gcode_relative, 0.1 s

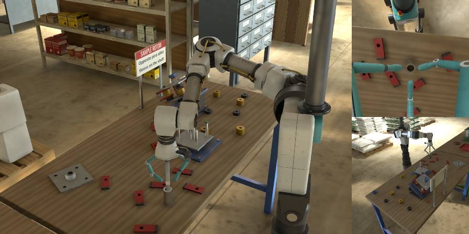R 439 -19 71, 0 1 -100, 64 77 0, 43, tips 0 -28 168, 24 14 167, -24 14 167. Base. Camera 44 1062 988, 28 -83 -48, -95 -31 -1

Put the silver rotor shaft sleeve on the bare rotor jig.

G91 G1 X0.2 Y0.1 Z-7.0 A0.0 B0.0 C0.0 S42.9
